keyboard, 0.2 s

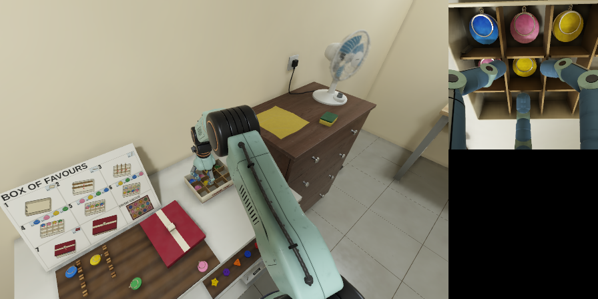R -86 729 644, 0 100 0, 99 0 11, 45, tips 0 -30 147, 26 15 147, -27 15 147. Base. Camera 779, 0 65 76, 100 0 0

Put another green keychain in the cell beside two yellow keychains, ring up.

> a2 r16 s4 q1 x1
